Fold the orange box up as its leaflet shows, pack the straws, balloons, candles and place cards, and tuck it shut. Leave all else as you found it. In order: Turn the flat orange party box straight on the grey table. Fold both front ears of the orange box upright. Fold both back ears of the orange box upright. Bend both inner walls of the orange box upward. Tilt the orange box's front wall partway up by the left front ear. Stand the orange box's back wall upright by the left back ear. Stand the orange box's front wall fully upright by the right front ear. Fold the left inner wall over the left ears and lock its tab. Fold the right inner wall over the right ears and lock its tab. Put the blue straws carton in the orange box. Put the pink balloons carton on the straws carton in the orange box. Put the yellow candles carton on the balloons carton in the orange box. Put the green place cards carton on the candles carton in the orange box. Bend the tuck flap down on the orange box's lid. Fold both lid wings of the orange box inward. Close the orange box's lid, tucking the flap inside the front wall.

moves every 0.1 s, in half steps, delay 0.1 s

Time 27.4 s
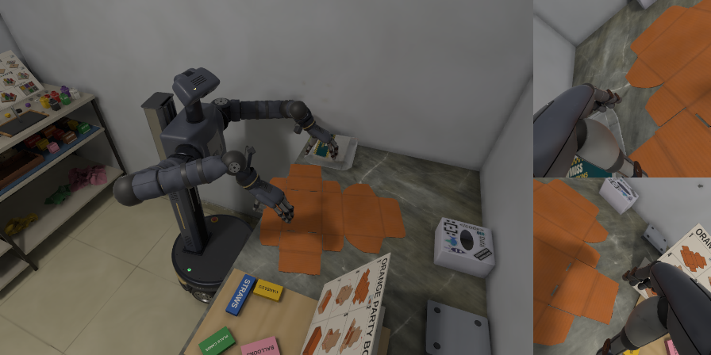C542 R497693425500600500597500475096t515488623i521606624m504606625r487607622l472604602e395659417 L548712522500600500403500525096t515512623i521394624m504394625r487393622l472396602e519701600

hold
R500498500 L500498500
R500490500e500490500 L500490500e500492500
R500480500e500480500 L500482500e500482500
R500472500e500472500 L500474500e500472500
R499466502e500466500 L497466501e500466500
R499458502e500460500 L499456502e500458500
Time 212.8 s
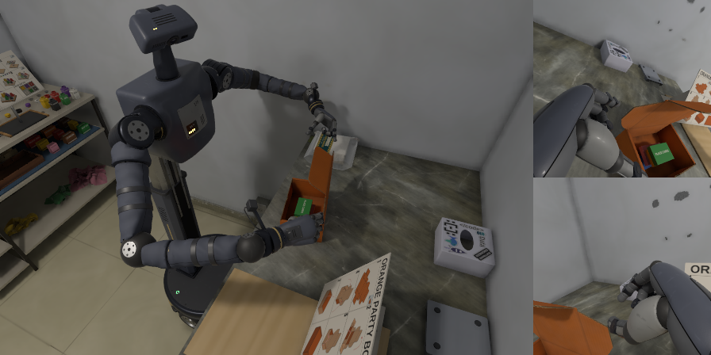C542 R526677404542551575588456481013t515527624i515567625m507543574r490540566l479539560e407678379 L549689523465538414406492534069t515512623i515399625m506456575r490460567l478462562e475669616

B490500500
B476500500
Ll500499499 B464500500
B463500500
B472500501
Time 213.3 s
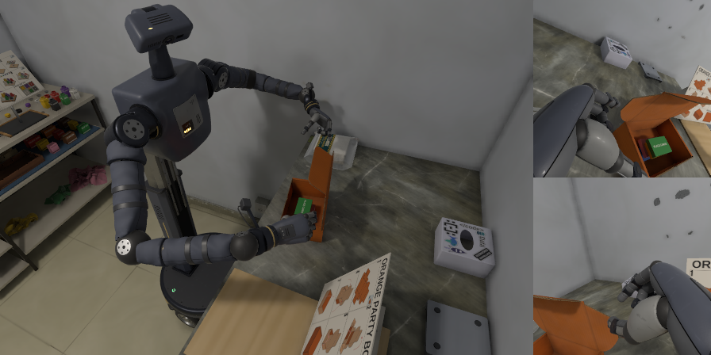C542 R516677409542551575588456481013t515527624i515567625m507543574r490540566l478539560e396678385 L539689528465538415407491535069t515512623i515399625m506457575r490460566l479462560e464669621

B487500501
hold
hold
hold
hold
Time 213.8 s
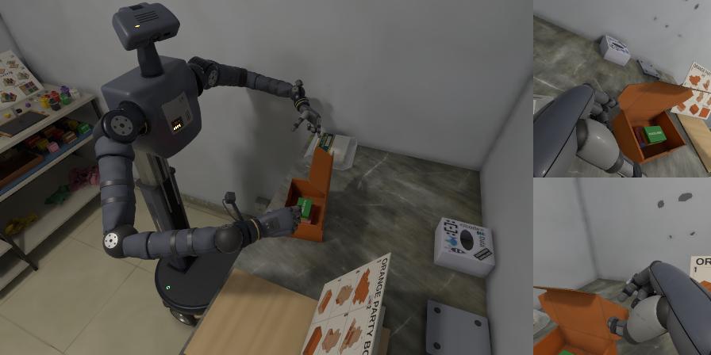C542 R513678411542551576588457481013t515527624i515567625m507543574r490540566l479539560e393678386 L535690530465538414406491534069t515512623i515399625m506457575r490460566l479461560e460669623

hold
hold
hold
hold
hold
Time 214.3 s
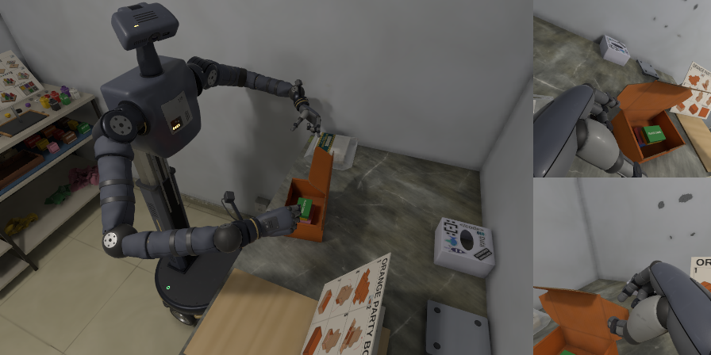C542 R512677412542551575588456481013t515527624i515567625m507543574r490540566l479539560e393678386 L534689530465538414406492534069t515512623i515399625m506457575r490460566l479461560e460669623

R504500499501500504500 L508496494501498498500t500496501i500504500
R514502496501502509500 L519496487503498497500t500489501i500511500
R523506493502502513500 L529498484503498497500t500486501
R526510492502500513500 L531498483503496497500t500487500
R524508491502500513500 L529498484503496497500t500489500i500508499
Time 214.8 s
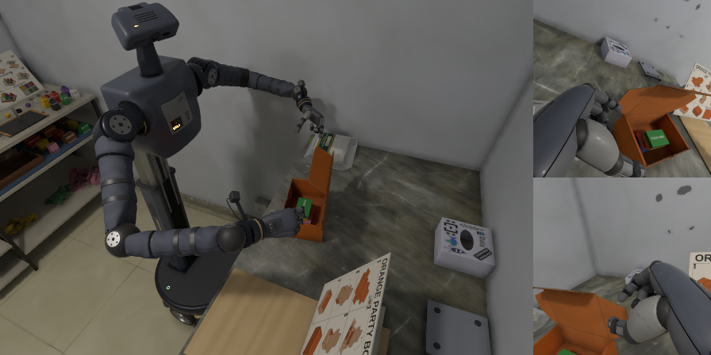C542 R515678410539553576591463480013t515527624i515567625m507543574r490540566l479539560e398675386 L539688528467540415406493533051t515500624i515410626m506457575r490460566l479461560e465669620

R521506494502502513500 L524496485503496497500t500488500i500512500
R518504496501502511500 L524496485501496496500t500488500i500513500
R520506496501502511500 L527496484502496494500t500489500i500512500
R523508493502502513500 L527496484504498495500t500491500i500512500
R523508493502500513500 L527496484503498497500t500491500i500505500
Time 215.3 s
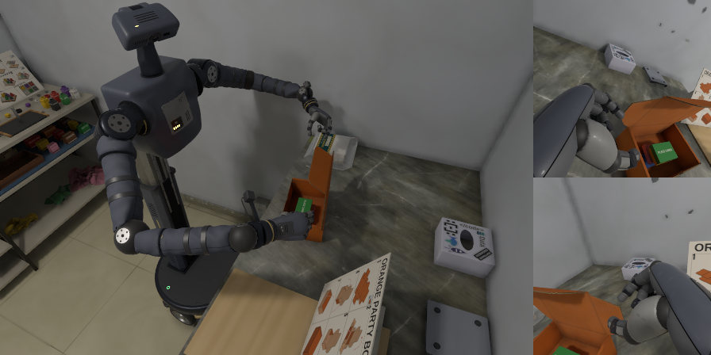C542 R521680409533556576594474478013t515527624i515567625m507543574r490540566l479539560e405672386 L546688523472544415405496530026t515483624i515426625m506457575r490460566l479461560e471670616

R522506493500500513500 L529498484503496497500t500492500i500505500
R521506494501502511500 L527496484503496497500t501498499i501506499m500500499l500500499
R521506494501502511500 L527496484503496497500t501487496i502518495m500500497r500500498l500500498
R521508494502500513500 L525496483503496497500t500497499i500503499m500499500r500501500l500500499
R523508495502500513500 L525498483503496497500t501487498i501509498m500500499r500500499l500500499
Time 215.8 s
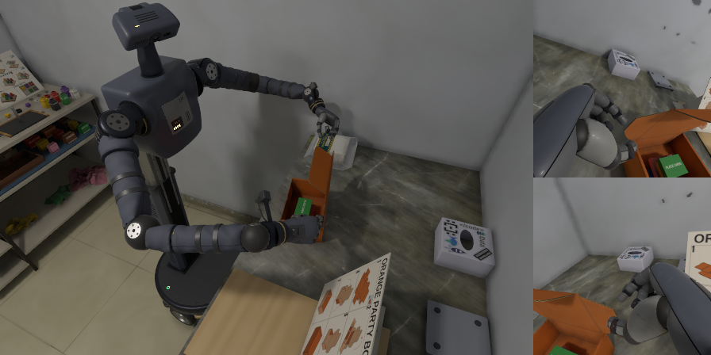C542 R526682407527558577596485477013t515527624i515567625m507543574r490540566l479539560e413668387 L554687519475547415404498527006t515470623i516441623m506457573r490460565l479461559e477672611

R522510497500502513500 L523500481503498497500t500504502i499491503m500500502r500500501l500500501
R523510499501502511500 L518504477501498496500t500499500i500501500m500501500l501500500
R524512504502502511500 L515506474501498496500t499507502i498492502m500500501l500500501
R521518511501502511500 L510510472i499496501
R520520517499500508500 L503512472503498499500
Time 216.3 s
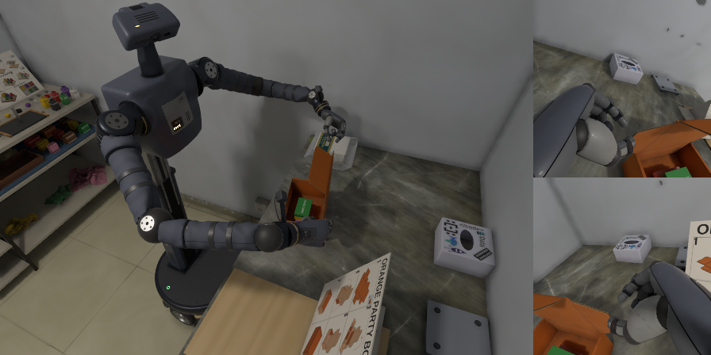C542 R533685407521559578597497476013t515527624i515567625m507543574r490540566l479539560e421665391 L559688513478549416403500525008t515470624i515437625m506457574r490460566l479461559e481674605

R514522522501500504500 L496514473
R510522527 L494514475
R507522528 L494514475
R506520525e505504504 L494514475
R504512514e502500501 L495510484
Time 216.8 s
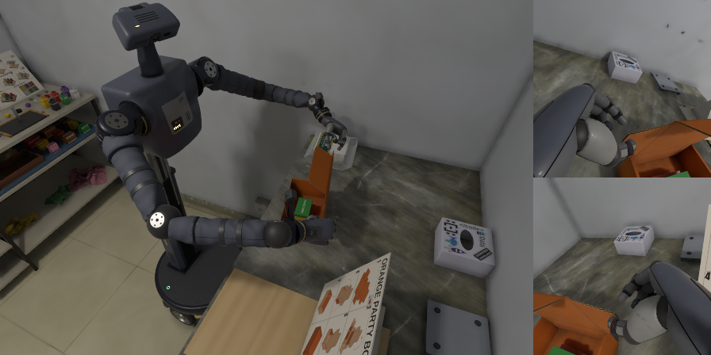C542 R536691414519560578597500476013t515527624i515567625m507543574r490540566l479539560e424667393 L559692505479550416403500524012t515473625i515434625m506456574r490460566l478461560e482677601

R501504504
R499500502
hold
hold
hold
